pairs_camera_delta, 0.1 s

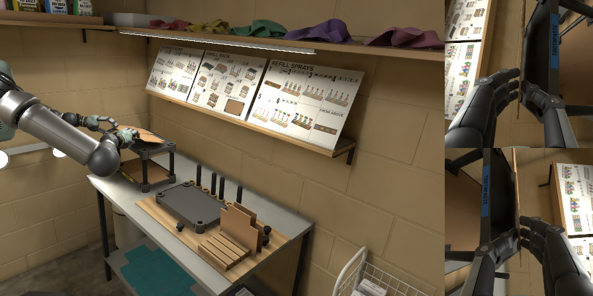R -453 -54 1517, 16 -13 98, 25 -95 -17, 0, tips 0 -8 145, 23 8 146, 0 8 146, -23 8 146. L -600 -118 1663, 96 16 22, -21 96 21, 0, tips 0 10 145, 23 -6 146, 0 -5 146, -23 -5 146. Base. Camera 1619, 6 -93 -37

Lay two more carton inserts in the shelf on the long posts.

R: position x=-4 y=+13 z=+5 rotation rx=-5.3 ry=-1.0 rz=-0.9 thumb thumb_x=+0 thumb_y=+11 thumb_z=-4 index index_x=+0 index_y=-9 index_z=-5 middle middle_x=+0 middle_y=-14 middle_z=-8 ring ring_x=+0 ring_y=-9 ring_z=-4 | L: position x=-2 y=+12 z=+4 rotation rx=+0.1 ry=-0.9 rz=+6.3 thumb thumb_x=+0 thumb_y=-11 thumb_z=-5 index index_x=+0 index_y=+8 index_z=-4 middle middle_x=+0 middle_y=+14 middle_z=-8 ring ring_x=+0 ring_y=+7 ring_z=-3 | base forward=+0 left=+0 turn_left=+0.0
